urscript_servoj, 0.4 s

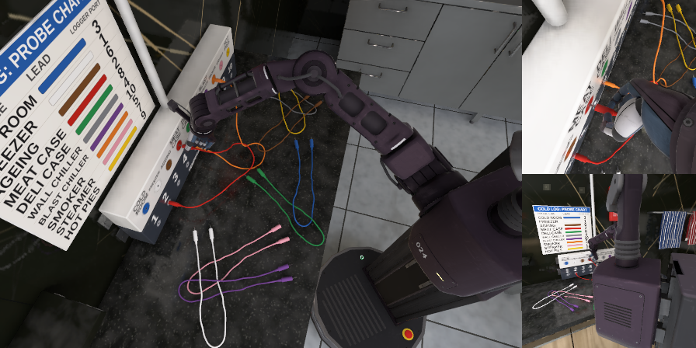R joints -41 127 5 70 119 -53 141, 514 -538 158, 66 11 -75, -57 -58 -59, 1, tips 14 30 90, 16 48 92, 6 38 53, -8 36 47, -18 35 43. Torso joints 729. Base. Camera 508 19 903, -17 -47 -87, -92 40 -3
servoj([-0.7102, 2.2144, 0.0825, 1.2215, 2.0765, -0.9174, 2.4692])
rq_move(253)
set_thumb([0.014, 0.030, 0.090])
set_index([0.016, 0.048, 0.092])
set_middle([0.006, 0.038, 0.053])
set_ring([-0.008, 0.036, 0.047])
set_little([-0.018, 0.035, 0.043])
set_torso([0.729])
set_base([0.000, 0.000, 0.0000])

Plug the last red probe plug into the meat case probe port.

servoj([-0.7560, 2.2357, 0.1006, 1.1754, 2.0870, -0.9040, 2.5016])
rq_move(255)
set_thumb([0.018, 0.049, 0.078])
set_index([0.020, 0.028, 0.077])
set_ring([-0.009, 0.035, 0.047])
set_base([0.000, 0.000, -0.0002])
